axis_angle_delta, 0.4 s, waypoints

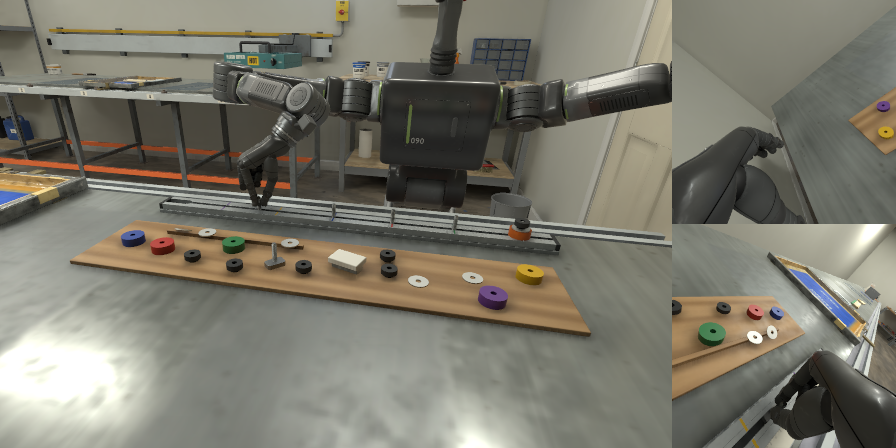R 474 -361 35, 9 -2 -100, 43 -90 6, 0, tips 15 35 125, 16 52 126, 6 44 68, -10 41 61, -22 40 54. L 504 382 333, 0 0 -100, -100 0 0, 96, tips 15 12 123, 21 -106 124, 4 -106 125, -13 -107 122, -28 -104 102. Base. Camera 1186 -51 337, -89 -17 -42, -20 98 2

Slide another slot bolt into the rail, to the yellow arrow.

right position: 0.1 4.3 0.0; rotation: 0.99 0.15 -0.02 0.7; thumb: 0.1 0.6 -0.1; index: 0.0 -0.3 -0.1; middle: 0.0 0.0 0.0; ring: 0.0 0.0 0.0; little: 0.1 0.1 -0.1
left position: 0.0 0.0 0.0; rotation: -0.99 -0.08 -0.14 0.1
base: 0.0 0.0 0.0
